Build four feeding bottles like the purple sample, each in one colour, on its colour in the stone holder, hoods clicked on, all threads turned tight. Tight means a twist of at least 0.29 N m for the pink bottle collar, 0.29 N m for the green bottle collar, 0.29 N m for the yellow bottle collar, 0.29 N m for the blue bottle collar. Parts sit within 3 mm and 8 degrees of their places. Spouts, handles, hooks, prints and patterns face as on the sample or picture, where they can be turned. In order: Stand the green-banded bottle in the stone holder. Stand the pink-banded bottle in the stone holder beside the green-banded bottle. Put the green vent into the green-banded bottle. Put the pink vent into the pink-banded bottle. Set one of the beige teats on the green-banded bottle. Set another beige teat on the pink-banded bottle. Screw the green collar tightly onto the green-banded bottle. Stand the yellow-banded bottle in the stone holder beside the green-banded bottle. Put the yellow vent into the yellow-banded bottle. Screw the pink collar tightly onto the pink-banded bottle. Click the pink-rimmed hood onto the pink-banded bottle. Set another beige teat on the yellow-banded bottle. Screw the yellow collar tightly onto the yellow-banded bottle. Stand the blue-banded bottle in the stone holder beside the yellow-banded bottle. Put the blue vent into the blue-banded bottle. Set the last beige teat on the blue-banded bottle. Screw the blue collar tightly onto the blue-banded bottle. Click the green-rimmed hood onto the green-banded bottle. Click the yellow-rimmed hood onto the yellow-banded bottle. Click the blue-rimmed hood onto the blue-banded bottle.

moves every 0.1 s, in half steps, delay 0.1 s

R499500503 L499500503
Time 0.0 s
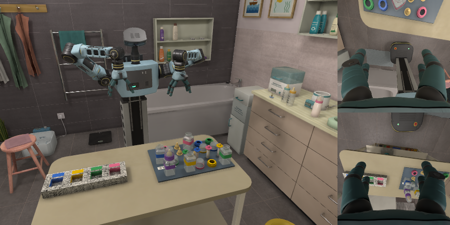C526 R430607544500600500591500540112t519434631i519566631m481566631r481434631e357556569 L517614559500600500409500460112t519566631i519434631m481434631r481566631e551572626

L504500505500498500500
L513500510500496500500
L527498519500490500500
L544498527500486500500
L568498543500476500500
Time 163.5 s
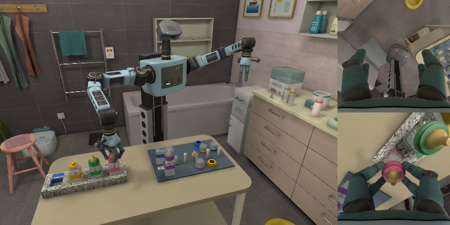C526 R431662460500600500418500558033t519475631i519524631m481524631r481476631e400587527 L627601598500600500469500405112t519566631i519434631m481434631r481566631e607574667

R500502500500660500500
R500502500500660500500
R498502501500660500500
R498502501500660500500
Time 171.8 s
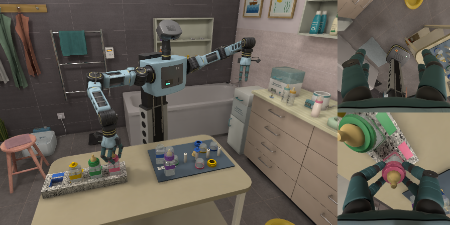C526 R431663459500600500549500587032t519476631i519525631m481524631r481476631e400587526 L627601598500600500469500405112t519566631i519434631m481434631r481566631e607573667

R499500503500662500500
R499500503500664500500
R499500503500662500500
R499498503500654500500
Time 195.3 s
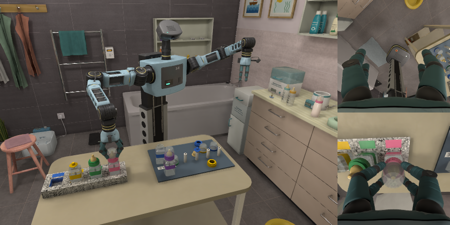C526 R431657459500600500597500524029t519477630i519522630m481522630r481477630e399586528 L627601598500600500469500405112t519566631i519434631m481434631r481566631e607574667

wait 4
Rt500507498i500489497m500488496r500511497
R499498503t500501500i500498500m500498500r500502500
R499496503t500498500i500502500m500502500r500498500
R499492503t500496500i500504500m500504500r500496500
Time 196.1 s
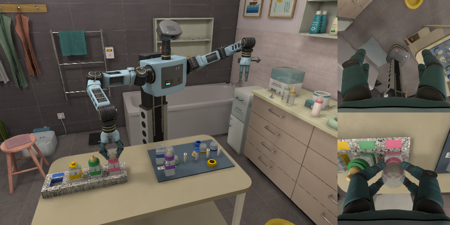C526 R431657459500600500597501524031t519476631i519523630m481523631r481476631e399586527 L627601598500600500469500405112t519566631i519434631m481434631r481566631e607574667

R500484500t500494500i500506500m500507500r500494500
R501474502t500493500i500507500m500508500r500493500
R501462502t500496500m500505500r500496500
R499452503
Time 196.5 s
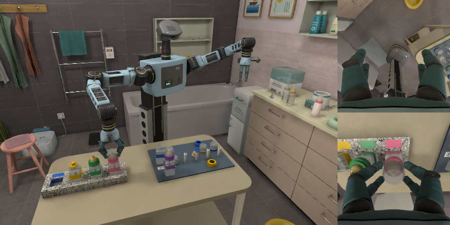C526 R431655459500600500597500524044t519469631i519529630m481530631r481470631e399586528 L627601598500600500469500405112t519566631i519434631m481434631r481566631e607574667

R499450503
R499456503i500500501
R499470503t500500501i500500501
hold
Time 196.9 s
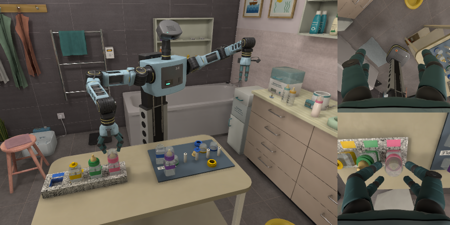C526 R431648459500600500597500524047t519469631i519531631m481531631r481469631e399585529 L627601598500600500469500405112t519566631i519434631m481434631r481566631e607574667

hold
hold
hold
R504492505500496500500t500506500i500494500m500495501r500505501
R512486508500490500500t500513500i500488500m500489501r500511501
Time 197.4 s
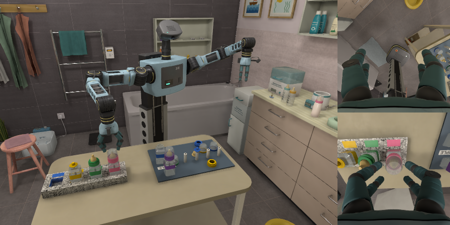C526 R431647459500600500597500524046t519469631i519531631m481531631r481469631e399585529 L627601598500600500469500405112t519566631i519434631m481434631r481566631e607574667

R528484514500474500500i500488499m500488500r500512500
R547486524500458500500t500504499i500494499m500494499r500506499
R573496534500436500500t500503500i500496500m500496500r500504500
R596504547500416500500t500505498i500494498m500493498r500507498
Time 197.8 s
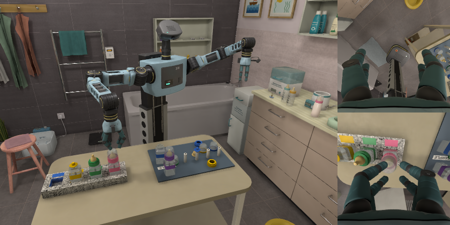C526 R436645461500600500592501538024t519480631i519520631m481520631r481480631e399585529 L627601598500600500469500405112t519566631i519434631m481434631r481566631e607574667

R620514558502392499500t500502500i500498500m500498500r500502500
R640522569502374499500t500504499i500493498m500493498r500507498
R653528575502364499500t500499501i500501501m500502501r500498501
R658532577502360499500i500502501r500498501
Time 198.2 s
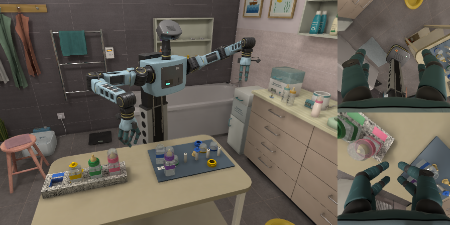C526 R455647470499600500556501583015t519484630i519515630m481515630r481485630e401587526 L627601598500600500469500405112t519566631i519434631m481434631r481566631e607574667

R660534576501358497500
R658534577501356497500t500499500e575548431
R658534577501356497500e591548432
R658532577499356498500e607550433
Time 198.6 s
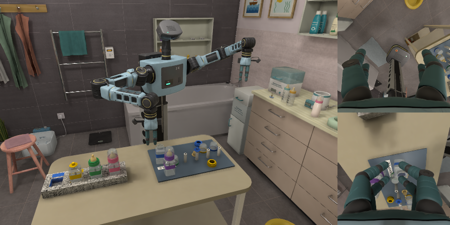C526 R480653481499600500482500598019t519482631i519518631m481518631r481482631e410593516 L627601598500600500469500405112t519566631i519434631m481434631r481566631e607574667

R661532578499358498500e621548436
R661534578499358498500
R658536577502358499500
R655540576502360499500
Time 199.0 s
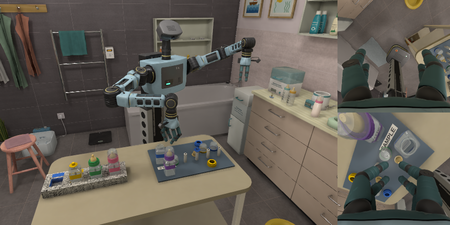C526 R506658493499600500418500557020t519482631i519518631m481518631r481482631e427601506 L627602598500600500469500405112t519566631i519434631m481434631r481566631e607574667

R644550569499370498500
R629560563499382498500
R600568551499408498500
R572572537499432498500
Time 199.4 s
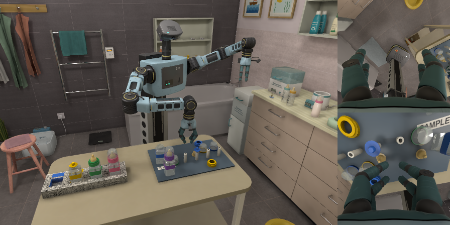C526 R528666504499600500401499489020t519482631i519518631m481518631r481482631e450608501 L627602598500600500469500405112t519566631i519434631m481434631r481566631e607574667

R542564522499460498500
R520552511501478497500
R506532504
hold
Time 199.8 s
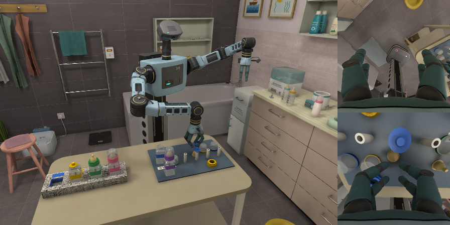C526 R536676507499600500406499466020t519482631i519518631m481518631r481482631e460612503 L627602598500600500469500405112t519566631i519434631m481434631r481566631e607574667

R498506501499500498500
hold
R497500499
hold
hold
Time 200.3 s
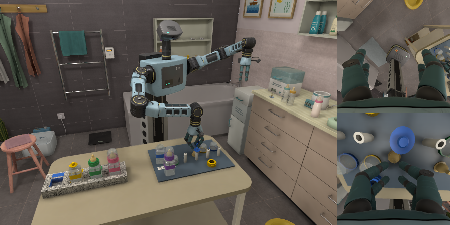C526 R536677507500600500406500465020t519482631i519518631m481518631r481482631e460613503 L627602598500600500469500405112t519566631i519434631m481434631r481566631e607574667

hold
R497500497
hold
hold
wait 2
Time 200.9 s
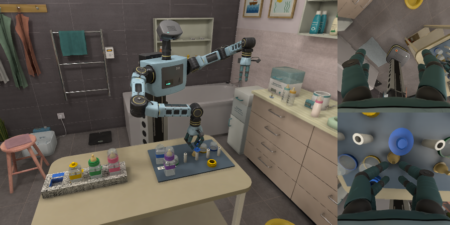C526 R536677507500600500406500465020t519482631i519518631m481518631r481482631e460613503 L627602598500600500469500405112t519566631i519434631m481434631r481566631e607574667

R496506502
R497512503
R497522503
R497526503
R496524502
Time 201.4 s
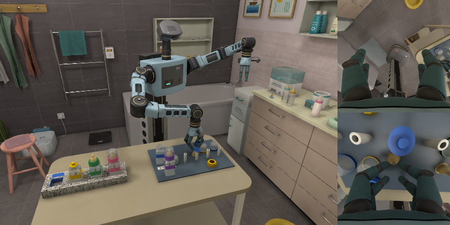C526 R536679507500600500406500465020t519482631i519518631m481518631r481482631e460614503 L627602598500600500469500405112t519566631i519434631m481434631r481566631e607574667

R496518502
R498510501
hold
hold
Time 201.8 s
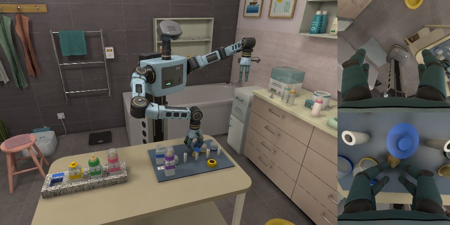C526 R536682507500600500406500465020t519482631i519518631m481518631r481482631e460615503 L627602598500600500469500405112t519566631i519434631m481434631r481566631e607574667

hold
Rt500505500i500495500m500495500r500505500
hold
Rt500505500m500495500r500505500
Rt500505500i500495500m500495500r500505500
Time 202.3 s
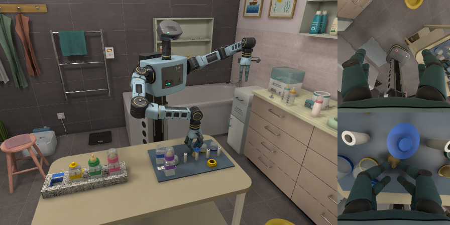C526 R536682507500600500406500465012t519486631i519514631m481515631r481486631e460615504 L627602598500600500469500405112t519566631i519434631m481434631r481566631e607574667

Rt500505500i500495500m500495500r500505500
Rt500501500i500500501m500495500r500505500
Rt500499500i500501500m500495500r500505500
Ri500500499m500495500r500505500
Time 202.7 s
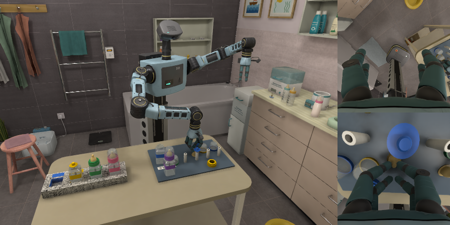C526 R536682507500600500406500465009t519488632i519513632m481509631r481491631e460615504 L627602598500600500469500405112t519566631i519434631m481434631r481566631e607574667

Rt500504499i500494498m500497499r500503499
Rt500508497i500489496m500493496r500507496
Rt500509497i500488496m500491495r500508495
R498492501i500488496r500508496
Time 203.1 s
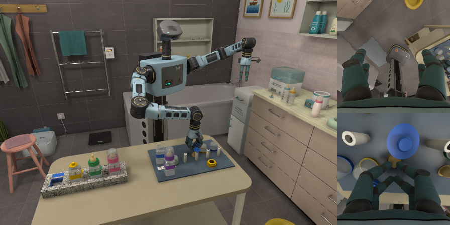C526 R536682507500600500406500465006t519490631i519512631m481506631r481494631e460615504 L627602598500600500469500405112t519566631i519434631m481434631r481566631e607574667

R496480502
R496462500
R493444499
R490420496
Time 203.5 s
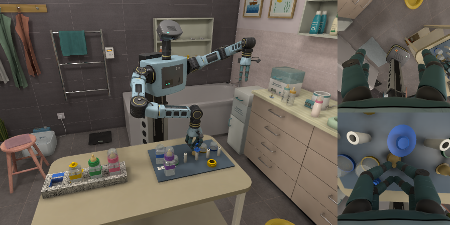C526 R536679507500600500406500465006t519490631i519512632m481506630r481494630e460614503 L627602598500600500469500405112t519566631i519434631m481434631r481566631e607574667

R482396494500502500500
R464376487
R441362479
R411370468501502502500
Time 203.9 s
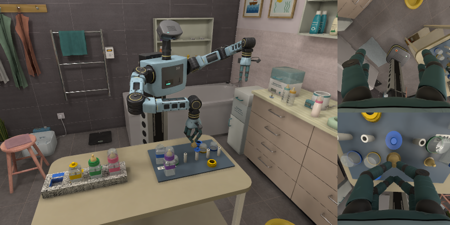C526 R533663506500600499406500466006t519490631i519512632m481506630r481494630e457609501 L627602598500600500469500405112t519566631i519434631m481434631r481566631e607574667

R384388457
R360418450503502501500
R346446443503504501500
R336468441
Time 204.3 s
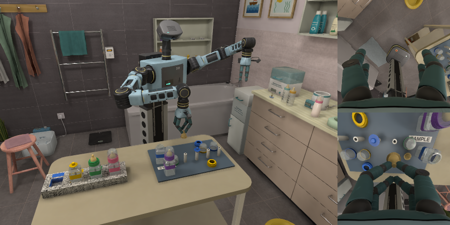C526 R515646499501600500406501467006t519490631i519512632m481506630r481494630e442601501 L627602598500600500469500405112t519566631i519434631m481434631r481566631e607574667

R334480440501504502500
R332486441
R332486441
R332486441499504503500
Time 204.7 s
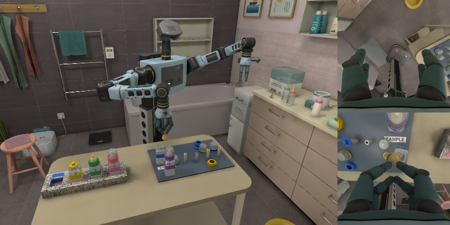C526 R490643490501600500405501469006t519490631i519512632m481506630r481494630e418595510 L627601598500600500469500405112t519566631i519434631m481434631r481566631e607574667

R332486441
R332486441499504503500
R334486440e439474576
R334486440501504502500
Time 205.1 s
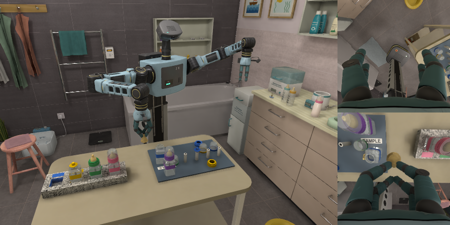C526 R464641480501600500404501471006t519490631i519512632m481506630r481494630e402588524 L627601598500600500469500405112t519566631i519434631m481434631r481566631e607574667

R334486440
R332488441500504500500
R332486441498504501500
R332486441
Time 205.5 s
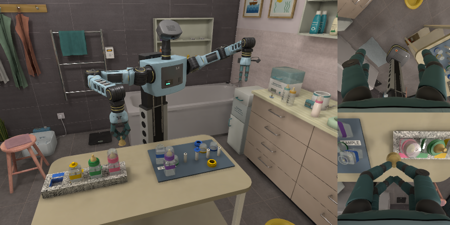C526 R438639471501600501404501472006t519490631i519512632m481506630r481494630e396585534 L627601598500600500469500405112t519566631i519434631m481434631r481566631e607573667

R334486440499504503500e498500505
R334490440e505508487
R336498441499504503500e513512473
R346514443
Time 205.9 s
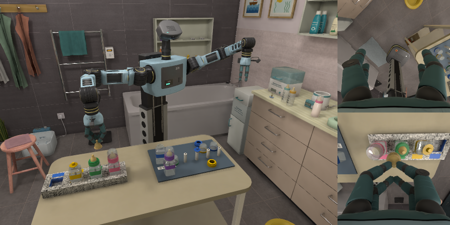C526 R411637461501600501403501474006t519490631i519512632m481506630r481494630e394584536 L627601598500600500469500405112t519566631i519434631m481434631r481566631e607574667

R362532450
R393550463
R424562473497502503500
R455560486
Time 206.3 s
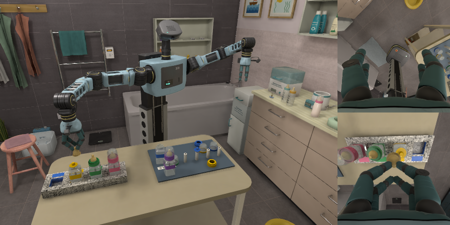C526 R391642453501600501403502475006t519490631i519512632m481506630r481494630e398586530 L627601598500600500469500405112t519566631i519434631m481434631r481566631e607574667

R475548493
R490530498499500503500
R496514502
hold
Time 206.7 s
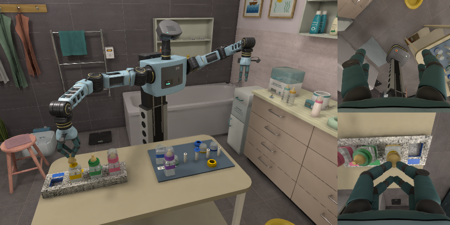C526 R386649452500600500403500476006t519490631i519512632m481506630r481494630e400588527 L627601598500600500469500405112t519566631i519434631m481434631r481566631e607574667

hold
hold
Rt500506497i500488494
hold
R502498504
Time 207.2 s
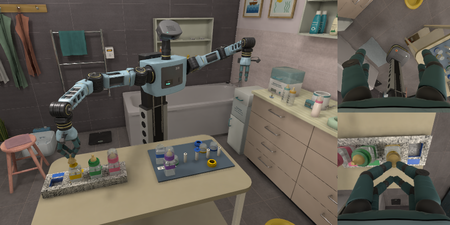C526 R386650452500600500403500476006t519490631i519512631m481506630r481494630e400588527 L627601598500600500469500405112t519566631i519434631m481434631r481566631e607574667

R504498505
hold
hold
hold
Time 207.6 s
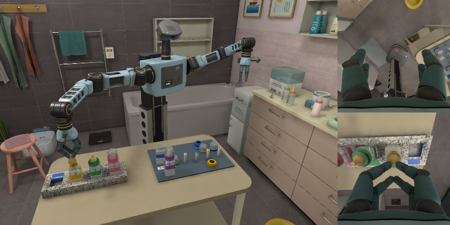C526 R386650452500600500403500476006t519489631i519511631m481506630r481494630e399588527 L627601598500600500469500405112t519566631i519434631m481434631r481566631e607574667

hold
R502510504
R502522504
R502526504
R502524504
